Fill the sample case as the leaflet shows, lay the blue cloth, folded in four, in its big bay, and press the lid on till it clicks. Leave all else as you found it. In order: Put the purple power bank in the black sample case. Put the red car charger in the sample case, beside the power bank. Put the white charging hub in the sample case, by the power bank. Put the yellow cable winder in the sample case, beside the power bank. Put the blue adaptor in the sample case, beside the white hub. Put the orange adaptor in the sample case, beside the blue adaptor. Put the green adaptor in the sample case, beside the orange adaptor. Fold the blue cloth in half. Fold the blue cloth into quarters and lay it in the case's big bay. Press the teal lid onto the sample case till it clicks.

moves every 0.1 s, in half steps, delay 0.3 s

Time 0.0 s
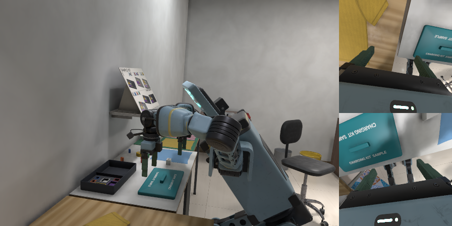C510 R524612609499600501525500597110e533571684 L485604509500600500526500597110e546549461

hold
R505500516500498500500 L512504491500502500500
R514498543500494500500 L531508475500506500500
R523496563500492500500 L546512462500508500500
R525496571500490500500 L552512458500508500500
R524496575500490500500e549514566 L556514457500508500500e536582450
R525496573500490500500e551512565 L554514459498508498500e542566460
R523496569500490498500e553514559 L552514458498508498500e561526479
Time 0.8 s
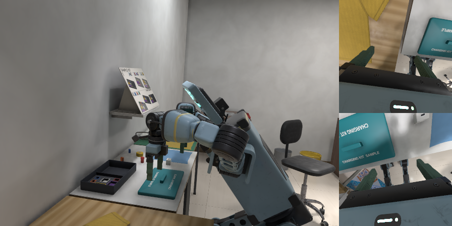C510 R528612621499600500520500598110e540574695 L493606502499600500531500595110e553559452

R523498569500490498500 L552514458498508498500e584488494
R526498579500490500500 L560516453500510500500e606472507
R531496596502486500500 L571516443500512500500e620482510
R535494606502486500500e611514567 L569516447500510500500e604502511
R535494608500486500500e621514560 L554514459500508498500
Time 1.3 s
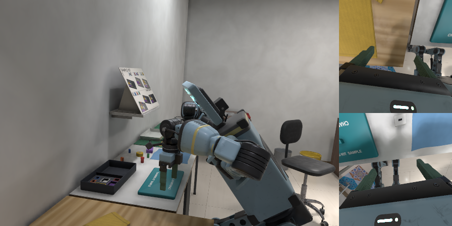C510 R535611641499600500510500599110e556579712 L508610490500600500538500592110e573564447

R535494608500486500500e620526550 L533508474
R533496608502484498500e610532537 L513504489
R533496608502484498500e607530525 L502502498
R533496608500486500500
R532496594500488500500
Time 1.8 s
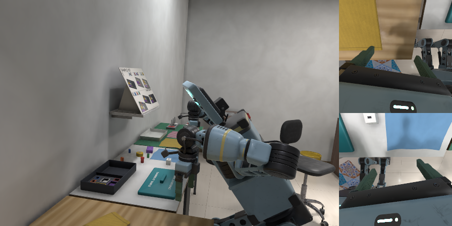C510 R546610673500600500495500600110e587585727 L520613481500600501544499590110e591566449

R524496575502490500500
R514498547502494500500e544502498 Le498500500
hold
hold
hold
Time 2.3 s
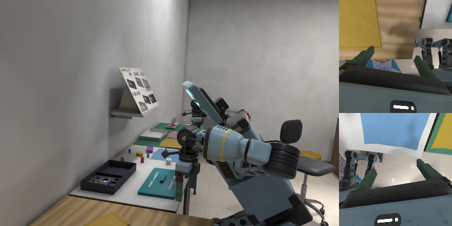C510 R552609691500600499486501599110e609590729 L520613481500600500544500590110e591565449

hold
R500500500 Le496516492
Le487538481
Le479552477
Le473554479
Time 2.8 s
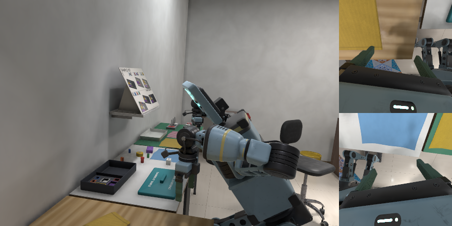C510 R552609692500600500486500599110e609590729 L520613481500600500544500590110e590567449

L500500498e475554481
L500498498e475552483
Le473548487
Le473544489
L500500500498502500500e474540491
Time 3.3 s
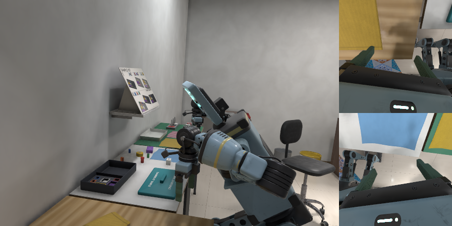C510 R552609692500600500486500599110e609590729 L520613480500600501544499590110e584581443

Le474536493
Le478530495
hold
hold
L500500500
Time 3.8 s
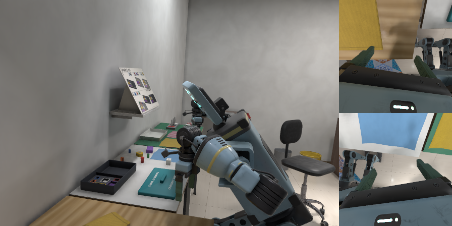C510 R552609692500600500486500599110e609590729 L520612480500600500544500590110e577591441

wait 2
E497496
E480477
E454446
E426412
E406389
E400382
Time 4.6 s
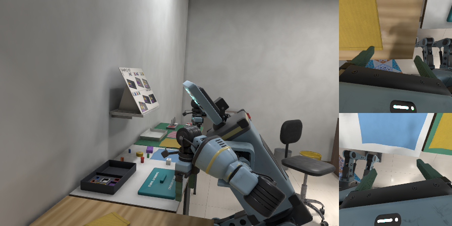C510 R552609692500600500486500599110e609590729 L520613480500600500544500590110e577592441

E411395
E436425
hold
hold
hold
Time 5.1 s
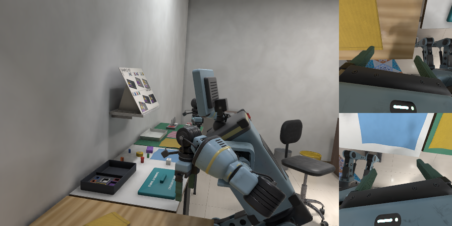C510 R552609692500600500486500599110e609590729 L520613480500600500544500590110e577592441

hold
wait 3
E505508
E520531
E541564
E561596
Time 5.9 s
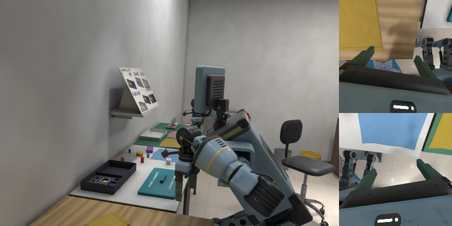C510 R552609692500600500486500599110e609590729 L520613480500600500544500590110e577592441

E575618
E578623
E571611
E553583
hold
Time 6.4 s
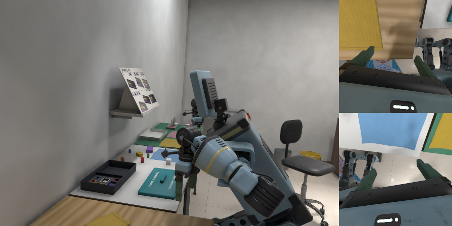C510 R552609692500600500486500599110e609590729 L520613480500600500544500590110e577592441

hold
hold
hold
hold
hold
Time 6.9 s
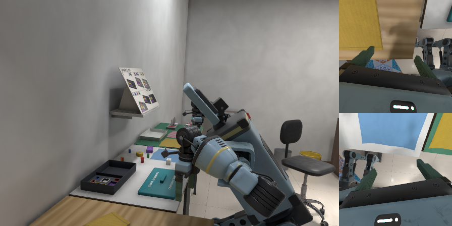C510 R552609692500600500486500599110e609590729 L520613480500600500544500590110e577592441

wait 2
B501497500
B501493500
B502489500
B503485500
B504481500
B504478500
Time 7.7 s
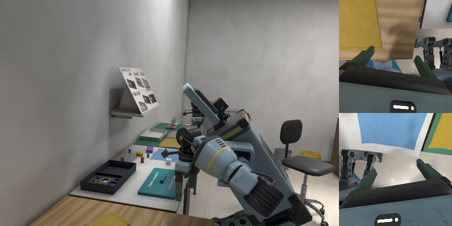C510 R552609693500600500486500599110e609590731 L520613482500600500544500590110e577592443

B505475500
B506472500
B506469500
B506467500
B507465501
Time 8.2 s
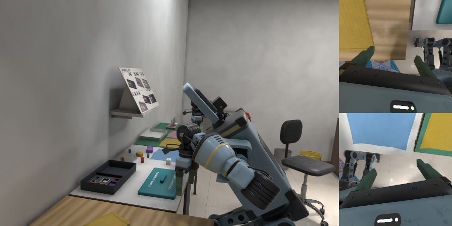C510 R553609705500600500486500599110e610590744 L521613494500600500544500590110e578592456

B507464501
B507463500
B508462500
B508462500
B508462500
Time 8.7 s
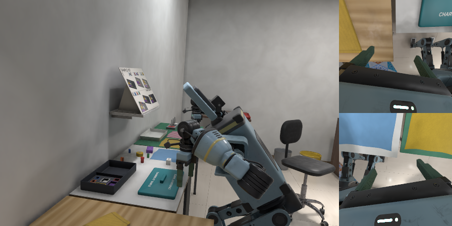C510 R554609724500600500486500599110e611590763 L522613513500600500544500590110e579592475

B507462500
L500500500 B507463500
B507465500
B507467500
B506469501
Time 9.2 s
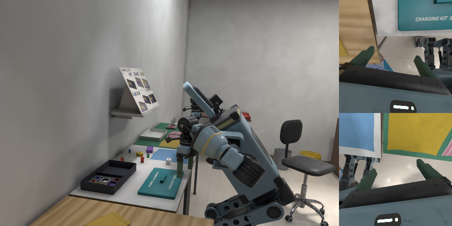C510 R555609745500600500486500599110e612590785 L524613534500600500544500590110e581592496

B505471501
B505473500
B505477500
B504480500
B503484500
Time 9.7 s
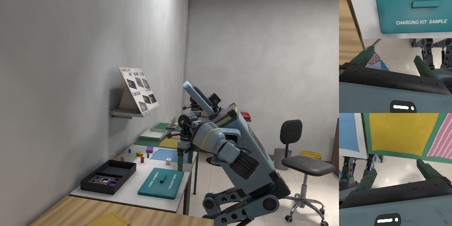C510 R556609763500600500486500599110e613590801 L525613551500600500544500590110e582592513

B502488500
B502492500
B501496500
hold
hold
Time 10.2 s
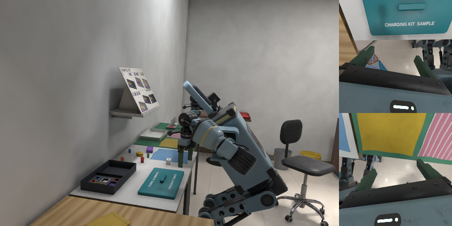C510 R557609772500600500486500599110e614590810 L525613561500600500544500590110e582592522

L491502524500498502500e486484501
L479502555500496504500e462476500
L468504582500494504500e422486500
L463506596502492506500e384506508
L461508602502490506500
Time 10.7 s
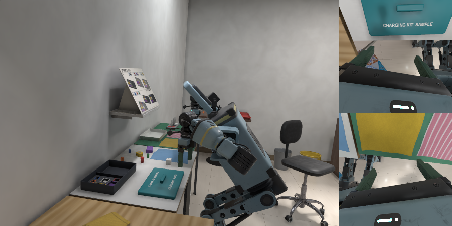C510 R557609772500600500486500599110e614590810 L523613567499600500543501590110e578589522

L461508604502490506500
L461510604502490506500
L463510604502490508500e359526567
L465510604502492508500e382504572
L467512604500492506500e400484573
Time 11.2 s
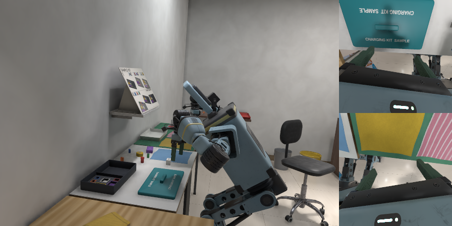C510 R557609772500600500486500599110e613590810 L514615591494600501536501593110e541595529

L467514606502490506500e414472577
L467516608502490508500e426460578
L469518606502492508500e436458579
L471518604502492508500e444458581
L471520604502490506500e449464589
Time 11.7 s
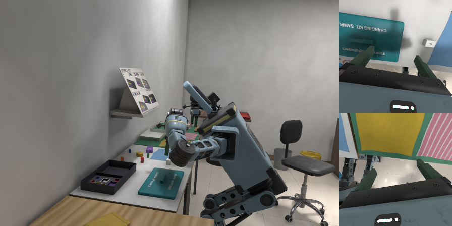C510 R557609772500600500486500599110e613590810 L505618620489599501527502596110e514591550

L473520604504490506500e453480595
L473522606504492508500e457492594
L473524606502492508500
L473524606502492506500
L475526605504492506500
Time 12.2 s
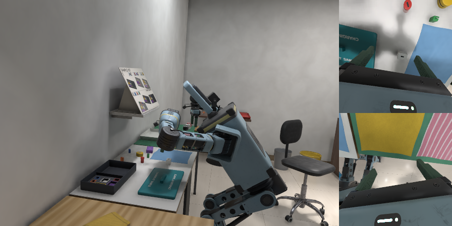C510 R557609772500600500486500599110e613590810 L498624648483598501519502598110e500583575

L477526603504492506500
L477528603502492506500e491504597
L477528605502490506500
L477528603502490508500
L477530603504492506500
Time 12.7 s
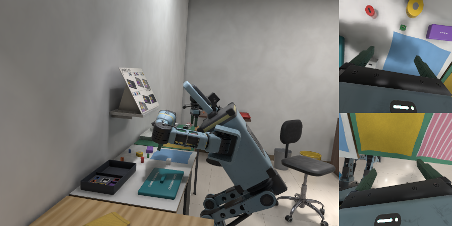C510 R557609772500600500486500599110e613590810 L492631676477597501511502599110e494585603

L477530599504492506500
L482526581502494506500
L487518561502496504500e517504559
L492508532
hold
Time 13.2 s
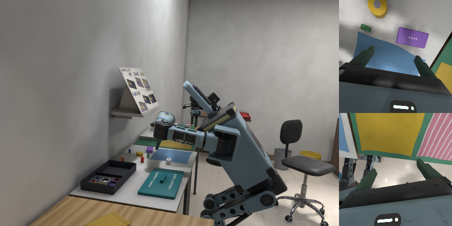C510 R557609772500600500486500599110e613590810 L486638704471596500502501600110e497588629

hold
hold
L488510501500498500500
L474516501
L466516500500498500500
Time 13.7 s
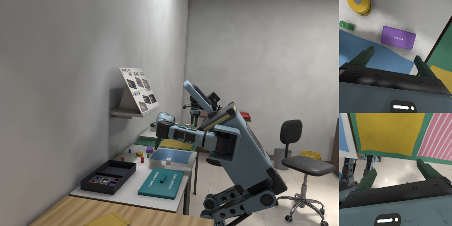C510 R557609772500600500486500599110e614589810 L485640710470596500501500600110e498588632

L464512500
L466510500
L470508500
L482504499
L494502500
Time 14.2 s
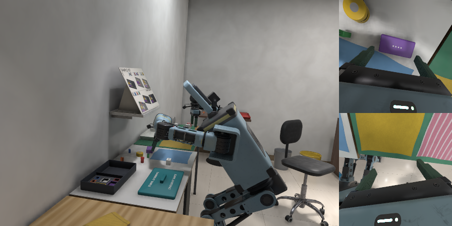C510 R557609772500600500486500599110e614589810 L476644710470596500499500600110e498591633

hold
L500500500500500500460
L500500500500500500460
L500500500500500500460
L500500500500500500490
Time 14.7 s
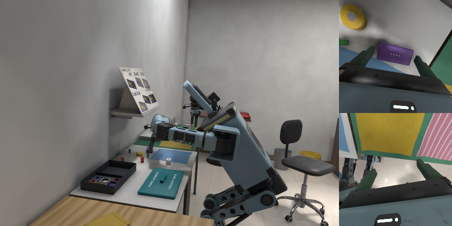C510 R557609772500600500486500599110e614589810 L474645710470595500499500600109e498591633

L500496500500500502490
L498476500501500510490
L496452494501500518500
L498438470501500522500e494454468
L499438444499502520500
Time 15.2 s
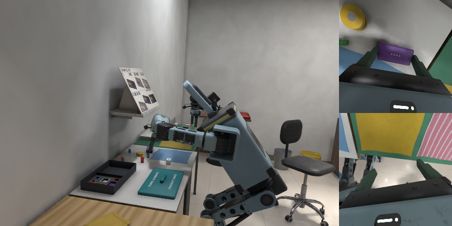C510 R557609772500600500486500599110e614589810 L474644710469595500499500600092e498590633

L500460414
L503486396500504500500
L500498388500504496500e486500387
Re498502500 L498500386498504496500e496498384
L496498388498504494500e504502388
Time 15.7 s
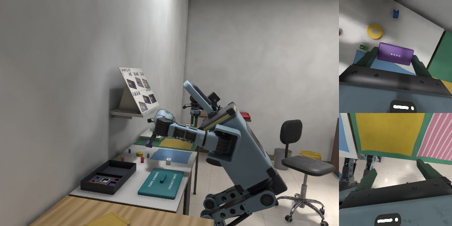C510 R557609773500600500486500599110e614589810 L474631693456590501501499600092e495582615

L490494388500504496500e514500383
L484500389500504494500
L476494391500504496500
L474494391498504496500
L472492391498504496500e541506402
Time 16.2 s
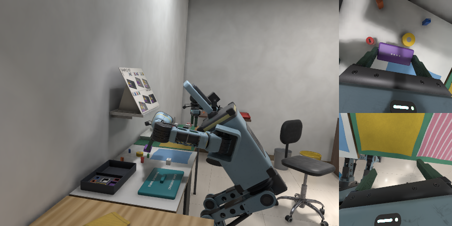C510 R557609772500600500486500599110e614589810 L472630665458591503505500600092e497583584

L472492393500504496500e546504412
L470492393500504496500e550510415
L470492393500506496500e550512425
L468492393500504496500e553512431
L468496393500504496500e553512437
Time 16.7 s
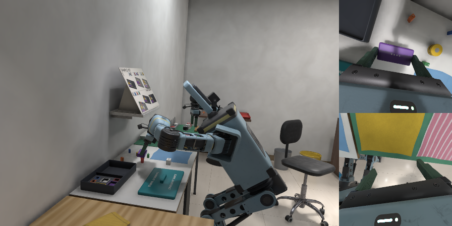C510 R557609772500600500486500599110e614590810 L465629636462592504509500600092e508586558

L466496394500504496500
L469498395498504496500
L467498396498504496500
L465500396500504496500
L463502396500504498500
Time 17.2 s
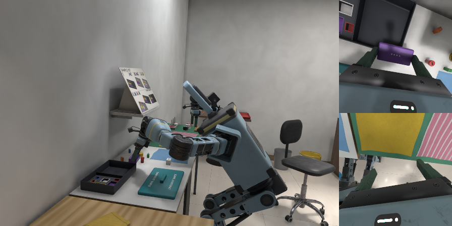C510 R557609772500600500486500599110e614590810 L456627607465594505514500599092e522589542

L463502396500504498500
L461504396500504496500e515500487
L461504398500506496500e506496496
L461504402e496498502
L468506420498504498500e494500504
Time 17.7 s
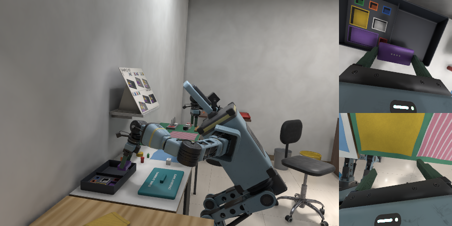C510 R557609772500600500486500599110e614590810 L446628578469595506518499598092e528592537

L475504441
L486502471
L496500492
L500498500
hold
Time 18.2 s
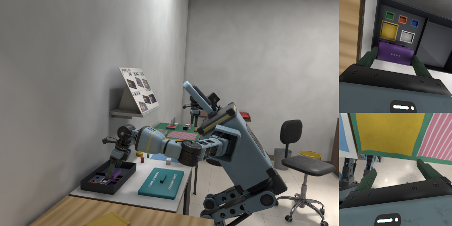C510 R557609772500600500486500599110e614590810 L437629556471595507521500598092e527591537

hold
hold
L500518498500500496500
L502538494500502492500
L502546496497502490500
L500540498497500490500
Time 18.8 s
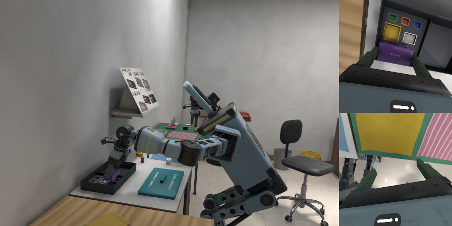C510 R557609772500600500486500599110e614590810 L437632556473596506521500598092e527592538

L500528500
L500518500
L498510500
L494506500500500502500
L494504502500500506500
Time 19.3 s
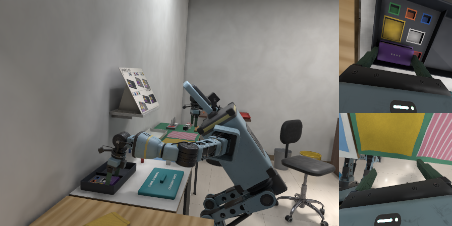C510 R557609772500600500486500599110e614590810 L437640555478597505521500598092e525594539

L500504500503500510500
L504506500503500510500
L504508500502500506500
L502508500
L502506500500500502500
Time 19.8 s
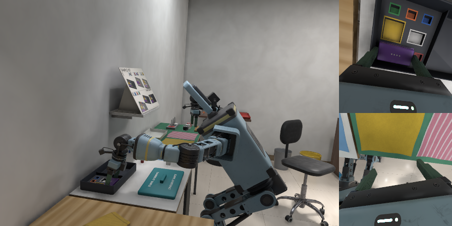C510 R557609772500600500486500599110e614590810 L437642555472596506521500598092e527595537

hold
hold
hold
L500502500500500498510
L500502500500500498504
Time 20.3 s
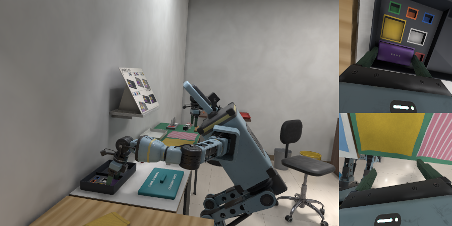C510 R557609772500600500486500599110e614590810 L437643555471595506521500598092e529595536

hold
hold
hold
hold
L500486500
L500462500
